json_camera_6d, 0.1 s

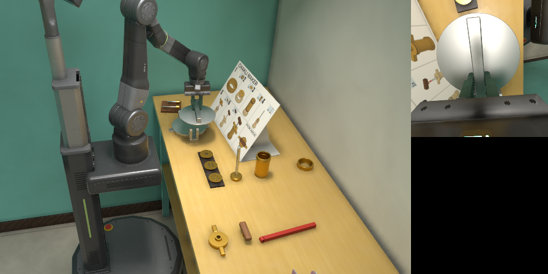R -39 -133 1905, -3 81 58, -99 5 -11, 20. Base. Camera 1153, 4 -81 -58
{"arm": {"position": [-0.039, -0.133, 1.905], "rotation": [0.120, 0.580, -0.806, -0.992, 0.047, -0.114], "gripper": 0.020}, "base": [0.000, 0.000, 0.000]}

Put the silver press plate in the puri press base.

{"arm": {"position": [-0.066, -0.139, 1.955], "rotation": [0.197, 0.580, -0.790, -0.980, 0.088, -0.180], "gripper": 0.000}, "base": [0.000, 0.000, 0.000]}
